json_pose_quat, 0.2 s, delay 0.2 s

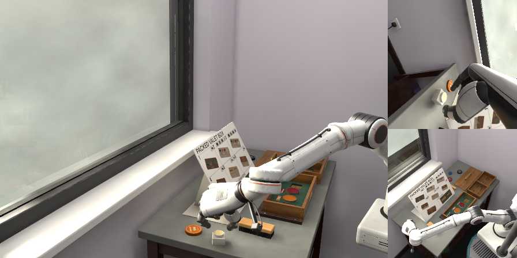R 513 592 64, 26 -51 -82, 89 45 0, 30, tips 21 31 177, 22 102 178, 9 62 105, -14 57 93, -30 55 85. Base. Camera -90 1534 703, 58 -77 -27, -80 -60 1
{"arm": {"position": [0.513, 0.592, 0.064], "rotation": [0.257, 0.499, 0.813, -0.155], "gripper": 0.030, "thumb": [0.021, 0.031, 0.177], "index": [0.022, 0.102, 0.178], "middle": [0.009, 0.062, 0.105], "ring": [-0.014, 0.057, 0.093], "little": [-0.030, 0.055, 0.085]}, "base": [0.000, 0.000, 0.000]}

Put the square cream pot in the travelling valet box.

{"arm": {"position": [0.513, 0.592, 0.044], "rotation": [0.256, 0.499, 0.814, -0.154], "thumb": [0.022, 0.031, 0.177], "middle": [0.009, 0.062, 0.106], "ring": [-0.014, 0.057, 0.094], "little": [-0.029, 0.055, 0.084]}}
